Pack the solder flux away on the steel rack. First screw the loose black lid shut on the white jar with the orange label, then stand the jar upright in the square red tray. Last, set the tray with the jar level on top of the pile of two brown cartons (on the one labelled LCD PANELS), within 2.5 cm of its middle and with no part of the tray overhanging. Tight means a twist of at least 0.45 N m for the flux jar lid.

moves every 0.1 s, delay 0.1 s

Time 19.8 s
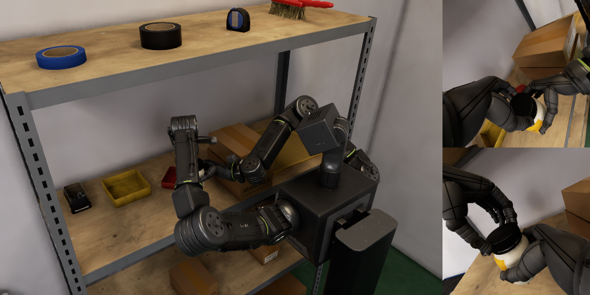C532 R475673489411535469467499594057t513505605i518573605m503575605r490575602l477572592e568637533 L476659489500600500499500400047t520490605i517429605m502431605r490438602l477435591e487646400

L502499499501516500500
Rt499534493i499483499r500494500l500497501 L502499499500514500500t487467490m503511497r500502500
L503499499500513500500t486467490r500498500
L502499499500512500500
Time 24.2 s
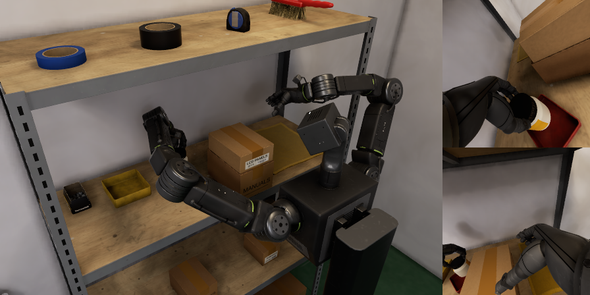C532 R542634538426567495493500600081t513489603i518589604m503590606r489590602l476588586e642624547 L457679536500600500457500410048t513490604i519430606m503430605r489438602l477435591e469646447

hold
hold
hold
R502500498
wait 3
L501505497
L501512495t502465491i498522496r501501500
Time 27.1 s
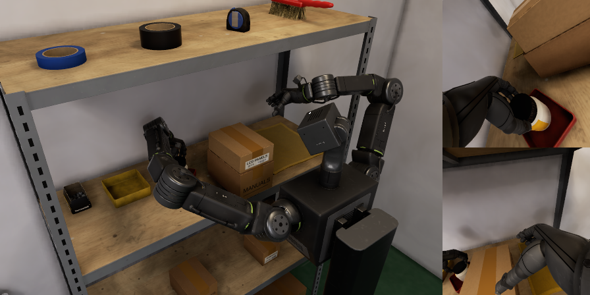C532 R542634538426567495493500600081t513489603i518589604m503590606r489590602l476588586e642624547 L457688535500600500457500410052t513493604i518429605m503430605r490438602l477435591e467649444

L502488499t500502500i500498500m500497500r500496500l500496500
L502484500t500508499i500492500m500492500r500487500l500491500
L502483500t500508500i500491500r500486500l500490499
L502487500t500505500i500494500m500496500
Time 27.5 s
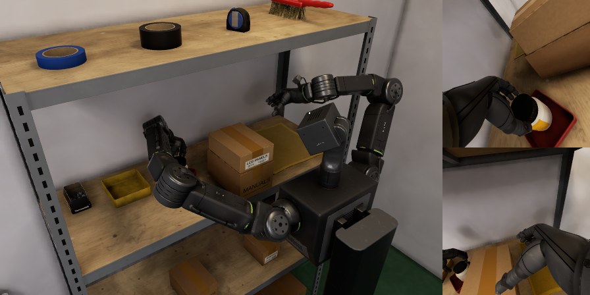C532 R542634537426567495493500600081t513489603i518589604m503590606r489590602l476588586e642624547 L457686535500600500457500410059t513496604i518424605m503425605r490431602l477429592e467648444

Lt500501500i499500500l500496498
Lt500499500i500503500l500497499
L501498499i500503500l500499500
Ll500499500
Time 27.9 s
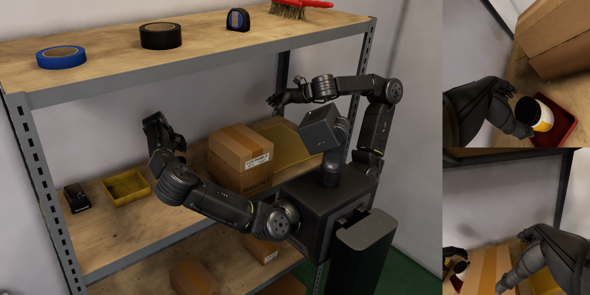C532 R542634537426567495493500600081t513489603i518589604m503590606r489590602l476588586e642624547 L457683535500600500457500410068t513501604i517420605m503421605r490421602l477421590e468647445

hold
L502499497501500501500t500496500i500502500m501503500r500503500l500502501
L501499490504500503500t500491500i500508500m501508500r500508500l500507502
L499499481508500505500t500487500i500512500m500512500r500512500l500511502
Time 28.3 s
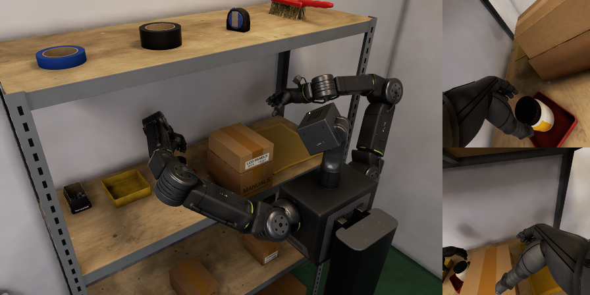C532 R542634537426567495493500600081t513489603i518589604m503590606r489590602l476588586e642624547 L457682534499600500457500410064t513498604i518423605m503423605r490423602l477421590e468647445

L498500470513500508500t500487500i500511500m500512500r500512500l500511501
L497502463516500511500t500489500i500511500m500512500r500512500l500511500
L498507462519499513500t500498500i500502500m500501500r500505500l500505500
L499512467520499513500t501487498i500507499m500503499r500504500l500505500
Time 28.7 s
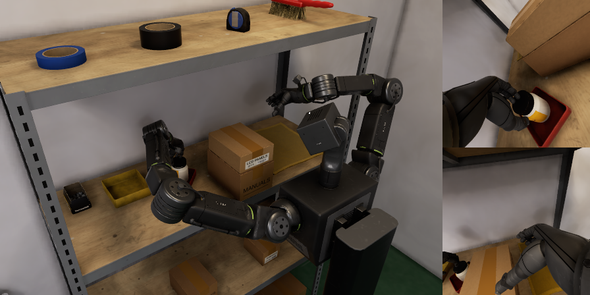C532 R542634537426567495493500600081t513489603i518589604m503590606r489590602l476588586e642624547 L455683526491599513457508410034t513484604i518437606m503437605r490438602l477436592e467651433

L500520475520500513500t500498500i500505500m500504500r500503500l500502500
L502525483520500513500t500497500l500502500
L503529490519500512500t500499500m500501500
L504531495517500511500t501485496i500508498m500503499
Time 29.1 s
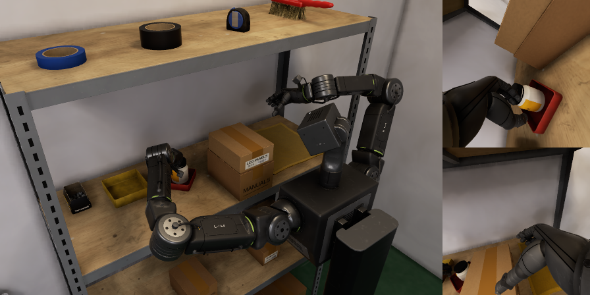C532 R542634537426567495493500600081t513489603i518589604m503590606r489590602l476588586e642624547 L454689519477591534456521413026t513479604i518442605m503441605r490441602l477439592e466667416

L504528498514500509500t499500501i500500499m500501500
L504522499511500507500t499504501i500498500
L504514500507500505500
L503507500
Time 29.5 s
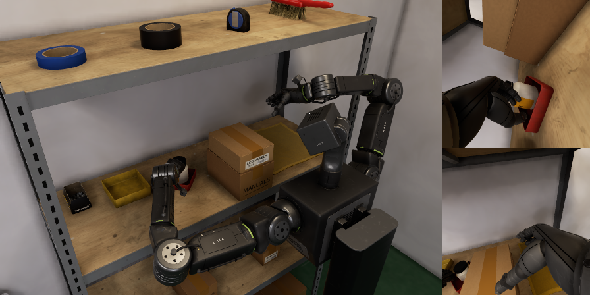C532 R542634537426567495493500600081t513489603i518589604m503590606r489590602l476588586e642624547 L454697519469582547453530417023t513477604i518443605m503442605r490442602l477439592e467682409

hold
hold
hold
L502510500t500498500i500502500m500503500r500503500l500503500
L502521500500499500500t500495500i500504500m500505500r500505500l500505500
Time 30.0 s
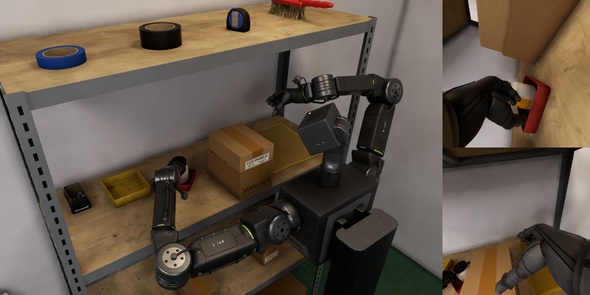C532 R542634537426567495493500600081t513489603i518589604m503590606r489590602l476588586e642624547 L454698519467581549453531417025t512479604i518442605m503442605r490442602l477439592e467685408

L502526500m500505500r500505500
L502524499t500496500i500504500m500505500r500505500l500506500
L502516499t500496500i500504500m500505500r500505500l500506500
Lt500496500i500504500m500505500r500505500l500506500
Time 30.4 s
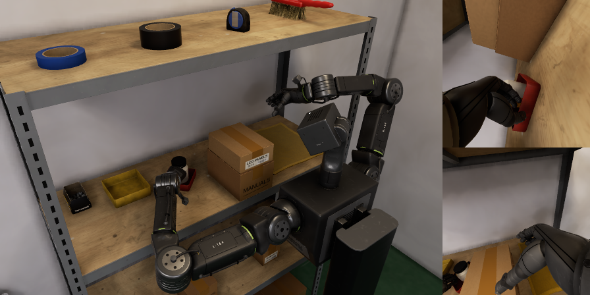C532 R542634537426567495493500600081t513489603i518589604m503590606r489590602l476588586e642624547 L454705519467581548454531417015t512474604i518446605m503447605r490447602l476445592e468688407

Lt500496500i500504500m500505500r500505500l501507500
L502501500t500496500i500504500m500505500r500505500l501507500
Lt500496500i500504500m500505500r500505500
Lt500496500i500505500m500505500r500504500
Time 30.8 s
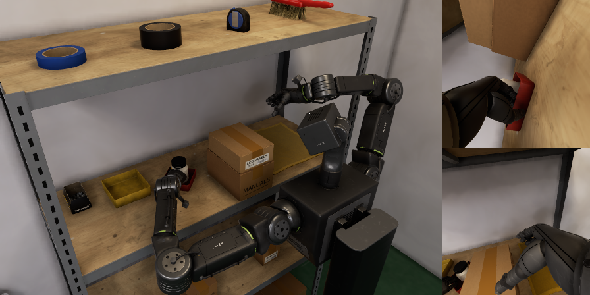C532 R542634537426567495493500600081t513489603i518589604m503590606r489590602l476588586e642624547 L455707519467581548454531417005t513470604i518451605m503453606r490454602l477453592e468689407

Lt500501500i500505500m500502499
Lt500498500i500501500m500502499l500502499
Lt502485495i499506497m500504498r500503499l500503500
Lt504473487i499512494m501507497r501503498
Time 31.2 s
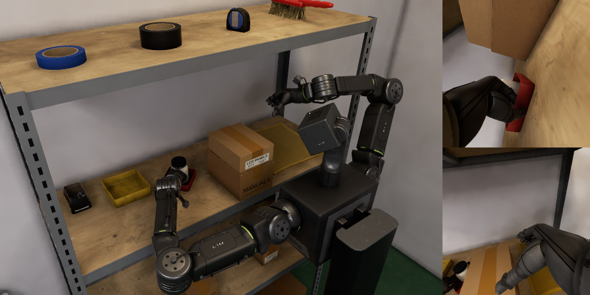C532 R542634537426567495493500600081t513489603i518589604m503590606r489590602l476588586e642624547 L455707519467581548454531417002t512470605i518454606m503456606r489457603l477456592e468688407

Lt505467481i499516492m501509495r501505498
Lt504469482m501510494r501506497
Li499517492m500511494r501506497l500501499
Lt504471483
